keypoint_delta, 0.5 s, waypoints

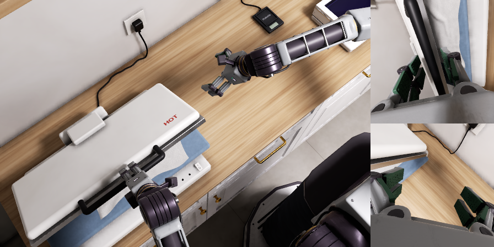R 46 1132 627, -60 77 24, 38 0 93, 111. L -188 1073 276, -39 76 51, 46 64 -61, 45. Camera 1377, -4 93 38, 100 4 0

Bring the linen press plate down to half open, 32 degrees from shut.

R500500500 L510482487511516485488483515
